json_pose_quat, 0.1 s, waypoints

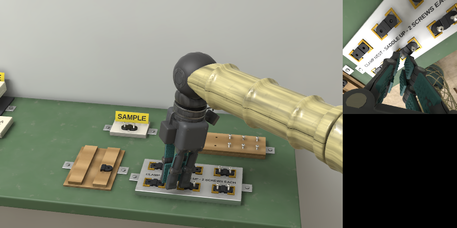R 762 -28 846, -13 11 -98, -67 -75 1, 12. Camera -6 -358 1533, 77 34 -54, 41 -91 0
{"arm": {"position": [0.762, -0.028, 0.846], "rotation": [0.029, -0.931, 0.355, 0.083], "gripper": 0.012}}

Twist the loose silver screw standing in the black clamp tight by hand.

{"arm": {"position": [0.763, -0.027, 0.846], "rotation": [0.031, -0.924, 0.371, 0.082], "gripper": 0.000}}
